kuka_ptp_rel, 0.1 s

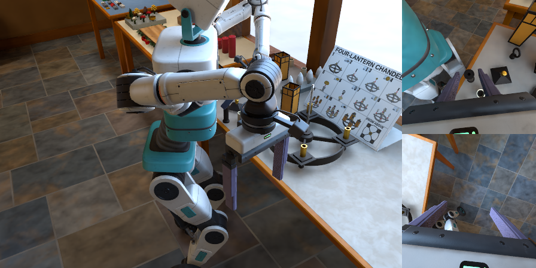R joints 30 127 -24 81 -60 105 -152, 234 -619 1145, 0 0 -100, -77 -64 0, 128. L joints 112 29 -125 129 -55 76 -123, 180 174 882, -52 23 -82, 40 91 0, 54. Torso joints 326. Base. Camera 171 -1184 1701, -7 81 -59, 100 5 -5

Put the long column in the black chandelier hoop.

L: PTP_REL {A1 -0.55, A2 -0.08, A3 -0.40, A4 0.12, A5 -0.72, A6 -0.48, A7 0.22}
L: GRIP(13.9)
